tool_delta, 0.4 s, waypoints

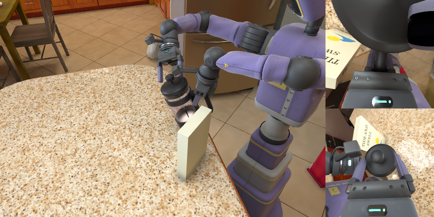R 9 489 682, 0 55 -84, -84 45 29, 68. L 97 560 642, -23 97 10, 31 -2 95, 19. Camera 736, -2 68 73, 100 3 0

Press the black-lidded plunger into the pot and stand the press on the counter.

R500500446500500500500 L507505517502527500481
